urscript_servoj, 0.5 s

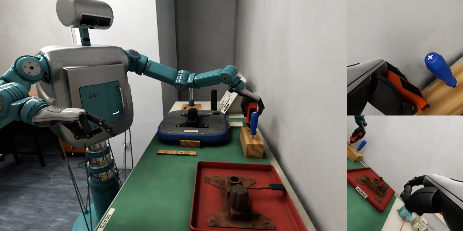R joints 21 51 1 123 68 -60 -5, 498 -262 265, 35 24 -90, 74 52 43, 0, tips 33 78 94, 29 109 121, 5 40 64. L joints 62 38 -34 65 25 -74 40, 657 451 172, 2 5 -100, -85 -52 -4, 36, tips 12 -21 124, 21 -72 126, 5 -73 125. Torso joints 300. Base. Camera 967 -477 492, -62 72 -32, 77 64 -5
servoj([0.3616, 0.8822, 0.0104, 2.1526, 1.1840, -1.0554, -0.0834]) # right
rq_move(255) # right
set_thumb([0.033, 0.078, 0.094]) # right
set_index([0.029, 0.109, 0.121]) # right
set_middle([0.005, 0.040, 0.064]) # right
servoj([1.0863, 0.6717, -0.6002, 1.1338, 0.4328, -1.2925, 0.6911]) # left
rq_move(158) # left
set_thumb([0.012, -0.021, 0.124]) # left
set_index([0.021, -0.072, 0.126]) # left
set_middle([0.005, -0.073, 0.125]) # left
set_torso([0.300])
set_base([0.000, 0.000, 0.0000])

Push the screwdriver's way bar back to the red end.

set_index([0.029, 0.110, 0.121]) # right
servoj([1.0828, 0.6717, -0.6008, 1.1344, 0.4310, -1.2896, 0.6930]) # left
rq_move(137) # left
set_thumb([0.011, -0.017, 0.124]) # left
set_index([0.021, -0.077, 0.126]) # left
set_middle([0.005, -0.077, 0.125]) # left
set_base([0.000, 0.000, 0.0002])
